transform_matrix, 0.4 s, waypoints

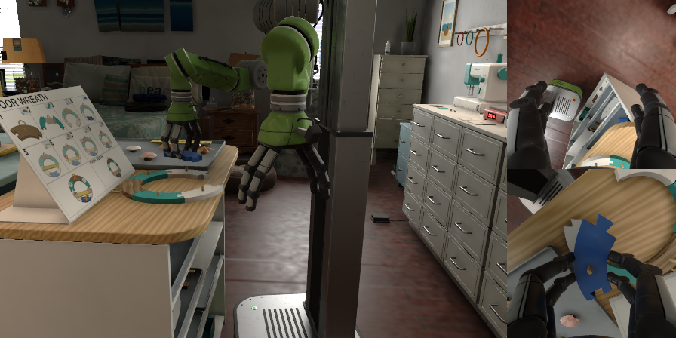R 387 88 79, 2 -1 -100, 63 77 0, 45, tips 18 -30 146, 18 31 146, -18 31 146, -18 -31 146. L 171 619 120, 0 0 -100, 95 33 0, 126, tips 18 74 147, 18 -74 147, -18 -74 147, -18 74 147. Base. Camera 297 1309 359, -10 -96 -26, -100 10 1
right matrix: -0.773 0.634 0.015 0.387 0.634 0.773 -0.007 0.088 -0.016 0.004 -1.000 0.079; gripper: 0.045; thumb: 0.018 -0.030 0.146; index: 0.018 0.031 0.146; middle: -0.018 0.031 0.146; ring: -0.018 -0.031 0.146
left matrix: -0.327 0.945 0.000 0.171 0.945 0.327 0.001 0.619 0.001 0.000 -1.000 0.120; gripper: 0.126; thumb: 0.018 0.074 0.147; index: 0.018 -0.074 0.147; middle: -0.018 -0.074 0.147; ring: -0.018 0.074 0.147
base: 0.000 0.000 0.000

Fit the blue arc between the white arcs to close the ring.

right matrix: -0.325 0.946 0.005 0.342 0.946 0.325 -0.007 0.157 -0.008 0.002 -1.000 0.064; gripper: 0.030; thumb: 0.018 -0.020 0.144; index: 0.018 0.017 0.143; middle: -0.018 0.016 0.142; ring: -0.018 -0.016 0.143
left matrix: -0.326 0.945 0.000 0.171 0.945 0.326 0.001 0.619 0.001 0.001 -1.000 0.120
